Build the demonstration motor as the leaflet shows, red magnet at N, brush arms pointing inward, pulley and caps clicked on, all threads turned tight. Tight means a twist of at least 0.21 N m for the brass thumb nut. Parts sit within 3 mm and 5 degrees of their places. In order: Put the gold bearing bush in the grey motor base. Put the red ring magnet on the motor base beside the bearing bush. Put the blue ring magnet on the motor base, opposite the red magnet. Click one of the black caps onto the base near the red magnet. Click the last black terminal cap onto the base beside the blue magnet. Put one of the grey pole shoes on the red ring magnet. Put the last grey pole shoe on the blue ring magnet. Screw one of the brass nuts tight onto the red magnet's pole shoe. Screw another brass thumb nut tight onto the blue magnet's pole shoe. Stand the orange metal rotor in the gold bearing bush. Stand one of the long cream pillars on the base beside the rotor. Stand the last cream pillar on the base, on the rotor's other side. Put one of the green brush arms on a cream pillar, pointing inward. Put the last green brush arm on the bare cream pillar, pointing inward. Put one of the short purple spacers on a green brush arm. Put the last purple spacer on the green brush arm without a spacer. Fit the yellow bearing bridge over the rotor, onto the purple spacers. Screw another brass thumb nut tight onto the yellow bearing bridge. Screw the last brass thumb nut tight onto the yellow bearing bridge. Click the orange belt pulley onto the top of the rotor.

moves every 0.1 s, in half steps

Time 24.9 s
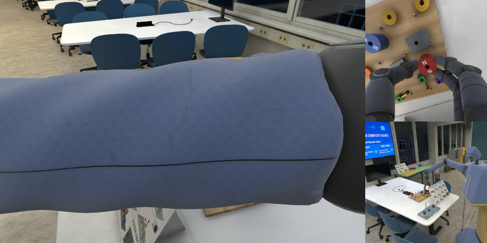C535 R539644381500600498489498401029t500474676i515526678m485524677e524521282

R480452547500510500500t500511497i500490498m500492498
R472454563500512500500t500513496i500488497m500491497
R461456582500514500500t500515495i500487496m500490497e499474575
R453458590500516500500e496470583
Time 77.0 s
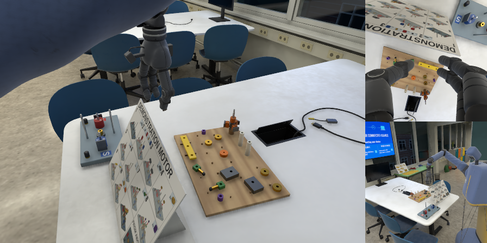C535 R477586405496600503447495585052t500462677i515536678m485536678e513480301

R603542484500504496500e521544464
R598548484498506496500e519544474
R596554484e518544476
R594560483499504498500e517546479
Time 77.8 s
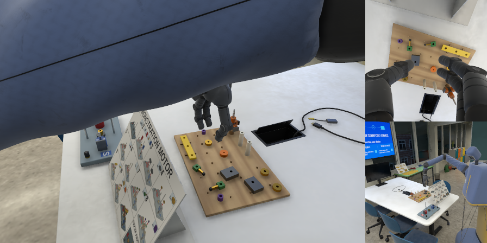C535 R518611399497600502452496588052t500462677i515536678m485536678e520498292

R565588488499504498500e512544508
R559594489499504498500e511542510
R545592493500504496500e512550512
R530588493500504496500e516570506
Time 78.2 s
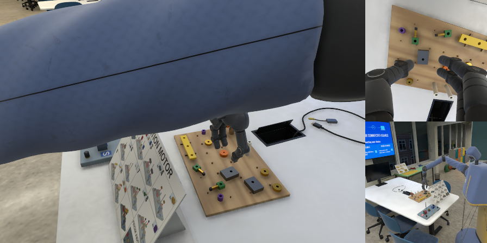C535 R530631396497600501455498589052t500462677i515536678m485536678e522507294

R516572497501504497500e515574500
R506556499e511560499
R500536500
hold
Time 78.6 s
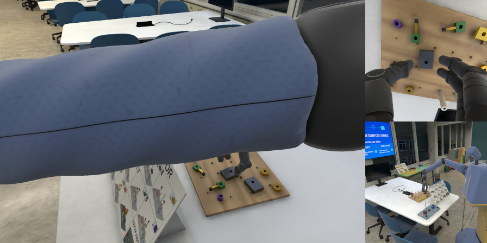C535 R533643396498600501456498590052t500462677i515536678m485536678e524518294

R496500500
hold
R497498499
R497504499
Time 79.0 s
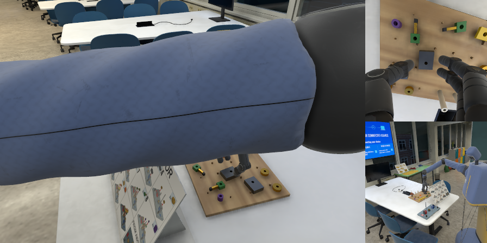C535 R533644396498600502456498590052t500462677i515536678m485536678e524518294

R498514501
R496526502
R496532502
R497532499t500508500i500492500m500493500
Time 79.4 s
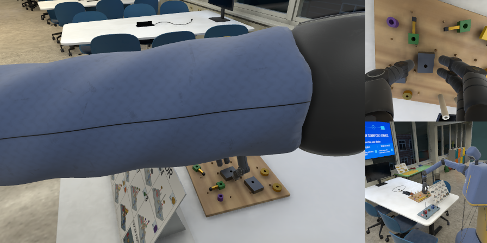C535 R533649396498600502456498590052t500462677i515536678m485536678e525521296

R499522498t500512500i500488500m500488500
R497512499t500512500i500488500m500488500e503520501
Rt500503499i500498499m500498499e503524497
R497504499t500509496i500494497m500495497
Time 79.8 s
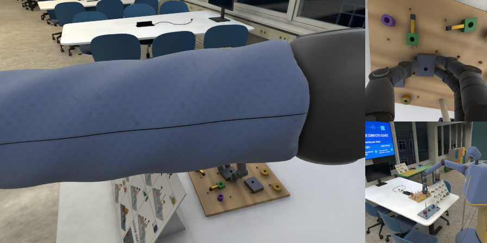C535 R533652396499600502456498590036t500470677i515529679m485529679e525524296

Rt500516494i500489496m500490496
Rt500518494i500487496m500488496
Ri500487497m500487497
hold
R497494499
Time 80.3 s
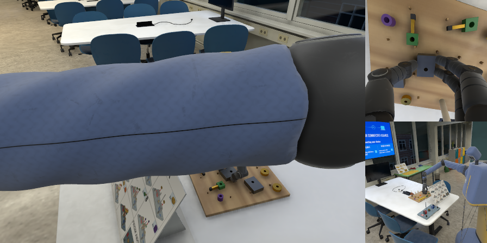C535 R533653396499600501456498590034t500471676i515528678m485528677e525524296

R497484499
R495472504
R491458515502494499500
R483452534500486500500
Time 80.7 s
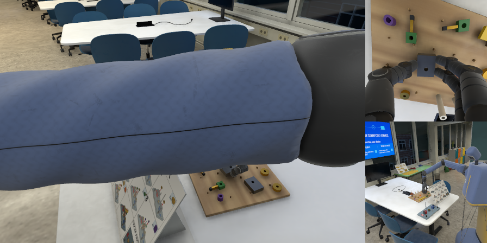C535 R532648398499600502454497589034t500471676i515528678m485528678e525523295

R473454556500478500500
R463458577500474500500
R451462586500472500500
R441464591500472500500e487476592
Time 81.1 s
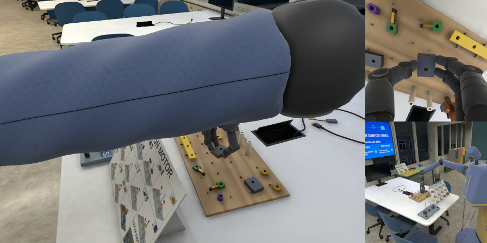C535 R524640415498600502438497578034t500471676i515528678m485528678e524519308

R436468591500472500500e483474593
R433470588500472500500e481480592
R427474586502472499500e478486591
R423476582502472499500e476484586
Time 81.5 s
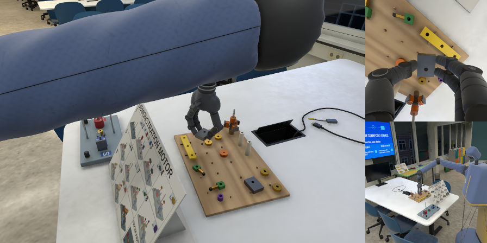C535 R511635433498600501423497564034t500471676i515528678m485528678e520513327

R418476580502474499500
R413478575500474500500i500486496
R412480571500474500500
R409480566500474500500e466486579
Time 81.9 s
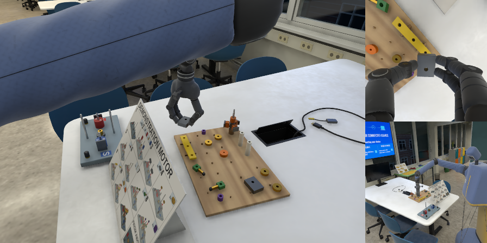C535 R493632449498600501412497548034t500471676i515528678m485528678e514510345

R405480561503474501500e464486576
R401480557503474501500e465490571
R398484551500474500500e464494569
R396486546500474500500e461494569
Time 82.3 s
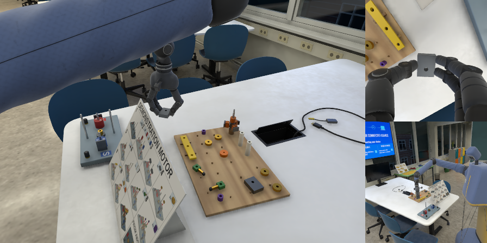C535 R473629461497600500405497531034t500471676i515528678m485528678e506507360

R395486539500474500500e461494564
R391486535503472501500e460492560
R390486529503472501500
R389488522500474500500
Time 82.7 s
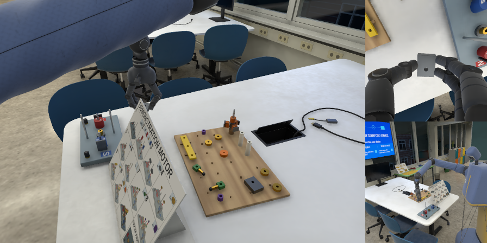C535 R450627468497600501401497511034t500471676i515528678m485528678e497504373

R388490519500474500500
R385492513501472502500e453494557
R384492507501472502500e451492556
R388492501500474500500e454494549
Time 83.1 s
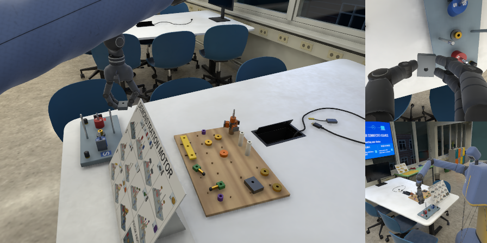C535 R427626470497600500400497491034t500471676i515528678m485528678e488502385

R386496495500472500500e453500550
R395500491501472502500e456500544
R406502488501474502500
R427506490501478502500
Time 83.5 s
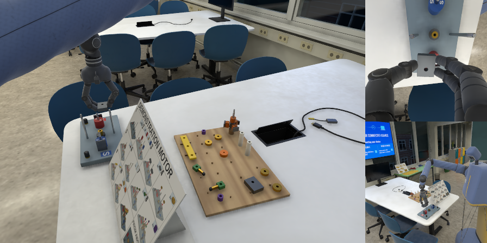C535 R406627469497600500404497472034t500471676i515528678m485528678e478501394

R448510488498484501500
R470510492498490501500
hold
R495498498
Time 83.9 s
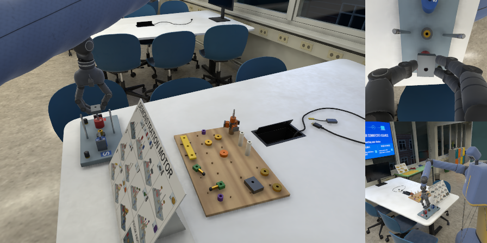C535 R401629468497600499406496467034t500471676i515528678m485528678e475502397

hold
hold
R497504499503500501500
R497512499
R497514497
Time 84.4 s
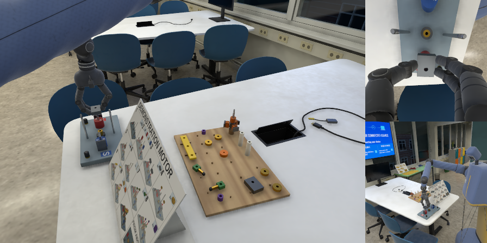C535 R401630467496600500406496467034t500471676i515528678m485528678e476503397

R495512498503500501500
R496508500
R499504498
R499502498
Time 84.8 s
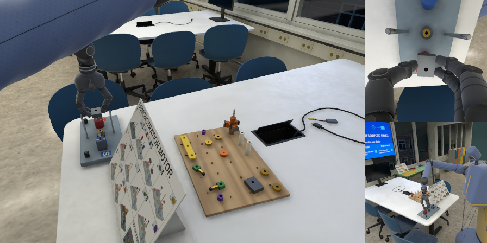C535 R401633467495600501406496467034t500471676i515528678m485528678e477505397

R497504499
hold
hold
hold
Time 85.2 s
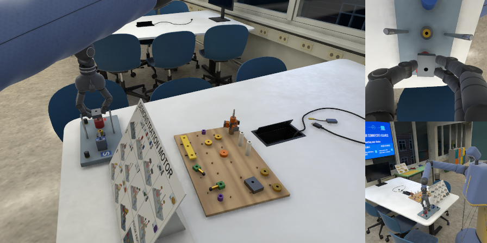C535 R401634467495600501406496467034t500471676i515528678m485528678e477506397

R497508499
R497518499
R499518498
R497508499
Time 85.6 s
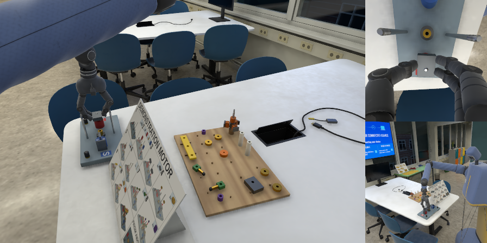C535 R401638467495600501406496467034t500471676i515528678m485528678e477508398

hold
R495498498
R497498499
R499498498
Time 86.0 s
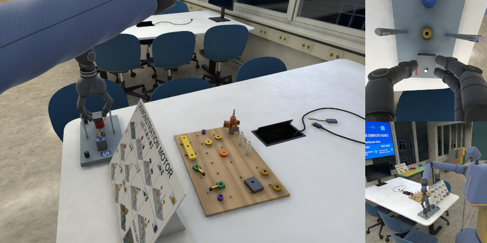C535 R401638467495600501406496467034t500471676i515528678m485528678e477509398

R500498500
R499496503
R496498502
R497498497
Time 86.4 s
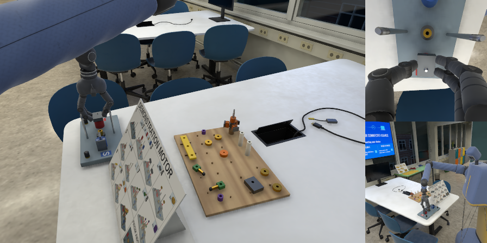C535 R401638467495600501406496466034t500471676i515528678m485528678e477509398

R497498497e498500501
Re498498501
hold
hold
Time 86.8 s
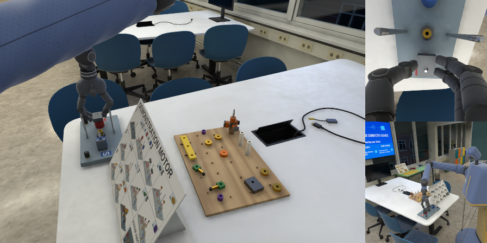C535 R401638467495600501406496466034t500471676i515528678m485528678e476509398

R497508499501502497500
R497518499t500512497i500489497m500490497
R497514499501502497500t500504499i500496499m500496499
R498504501t500499500i500501500m500501500
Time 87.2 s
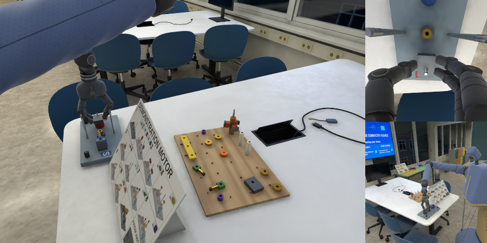C535 R401641467497600501405498468036t500470676i515528678m485528678e476510399

Rt500498500i500502500m500502500
Rt500497500i500504500m500504500
Rt500496500i500504500m500504500
Rt500494500i500506500m500506500
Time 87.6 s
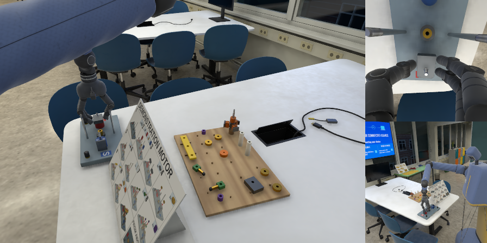C535 R401642467497600501405498468044t500466676i515533678m485533678e476510399

hold
hold
R499478498
R501456497500504500500
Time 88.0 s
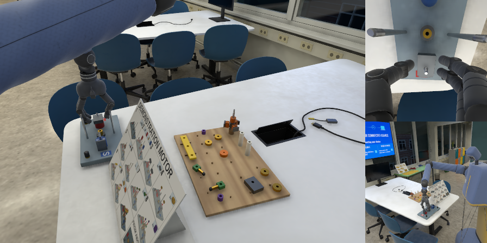C535 R401639467497600502405498468051t500462676i515536678m485536678e476510399

R510432498500516500500e509464481
R522422494500532500500e516464473
R547422492498546501500e533466456
R575430485498556501500
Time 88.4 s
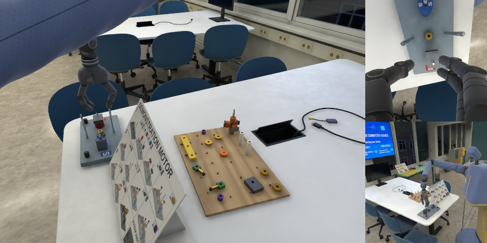C535 R409624466497600502400497493051t500462676i515536678m485536678e480502392

R594444479498558501500
R602456473498556501500e556486430
R605472469497554499500e546466428
R606478467499554498500e542468428
